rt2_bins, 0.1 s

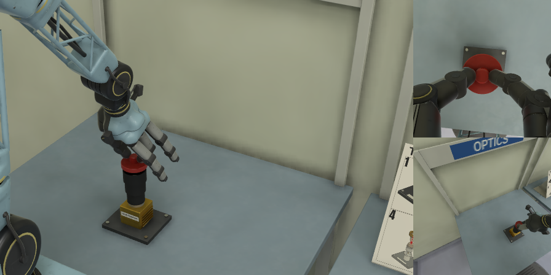R 537 19 221, 37 6 -93, 5 -100 -5, 17, tips 0 -21 175, 30 96 176, 0 19 177, -30 95 176. Base. Camera -512 -730 1063, 75 39 -53, 47 -88 2

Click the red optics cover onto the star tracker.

0 128 128 128 128 128 129 252 128 128 128 128 128 128 128 128 128 128 128 128 128 128 128
